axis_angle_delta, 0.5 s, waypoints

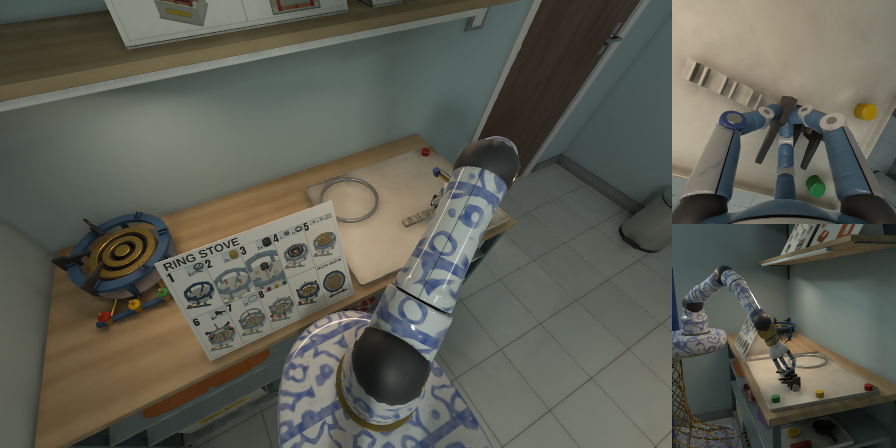R 440 -506 868, 45 -1 -89, -3 -100 0, 3, tips 0 -12 146, 6 6 143, -5 6 144. Base. Camera 7 116 1600, 55 -28 -79, -46 -89 0

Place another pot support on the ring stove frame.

position: 2.3 3.7 2.9; rotation: 0.99 0.05 0.09 0.1; gripper: 0.5; thumb: 0.0 1.9 -1.1; index: -1.6 -1.2 -1.2; middle: 1.7 -1.3 -1.3
base: 0.0 0.0 0.0
